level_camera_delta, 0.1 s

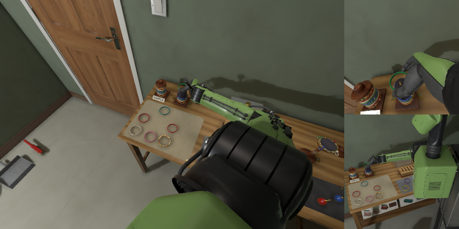R 72 606 648, -56 68 47, 64 0 77, 42, tips 16 7 125, 15 84 126, 7 44 68, -10 41 61. Base. Head -46 54. Camera 735, 0 80 59, 100 0 0

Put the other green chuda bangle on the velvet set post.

R499502500500499500485t500503500i500497500m500500501 B500500500 E500500
